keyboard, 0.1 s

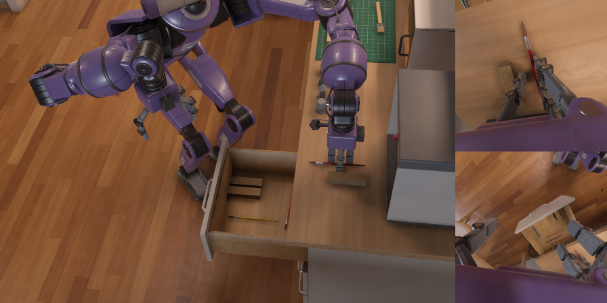R -296 1131 1022, 0 100 0, 82 0 57, 128. L 187 1348 1019, 0 100 -3, 18 3 98, 23. Camera 2124, -9 77 63, 99 11 0

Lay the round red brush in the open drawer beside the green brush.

L> x16
